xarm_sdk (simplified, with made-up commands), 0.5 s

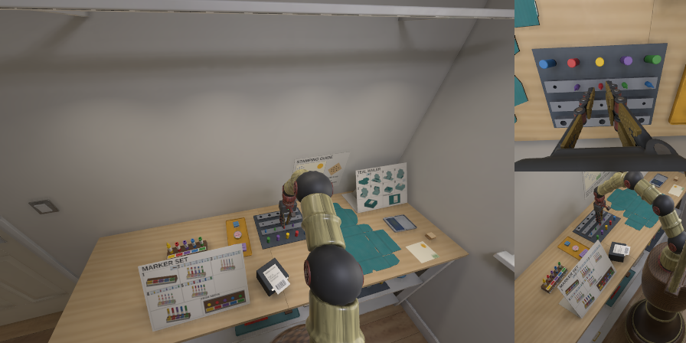R 674 -256 83, 1 0 -100, 12 99 0, 23. Base. Camera 62 157 1016, 75 -28 -60, -35 -94 0
arm.set_servo_cartesian([674.0, -256.5, 82.6, 179.8, 0.5, 173.2])
arm.set_gripper_position(149)
base.move(0.0, 0.0, 0.0)

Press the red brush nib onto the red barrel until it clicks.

arm.set_servo_cartesian([674.5, -254.3, 82.6, 179.8, 0.6, 173.2])
